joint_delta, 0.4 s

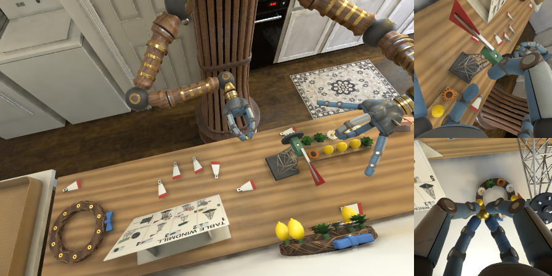R joints 51 64 -121 139 -26 -91 50, 626 -84 1010, 97 8 -24, 14 64 76, 19, tips 0 -20 178, 20 0 178, 0 19 178, -19 0 178. L joints 53 71 -69 86 111 -81 124, 760 201 1112, 4 -76 -64, 5 -64 76, 30, tips 0 24 163, 146 0 158, 0 -25 163, -146 0 157. Torso joints 333. Base. Camera 989 -268 1754, -47 2 -88, 20 98 -9

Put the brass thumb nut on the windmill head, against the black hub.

R347478515438413403371485t500514493i480500489m499480489r521500488 L501499500501500500500499t500500500i500500501m500500500r500500500 B500500500
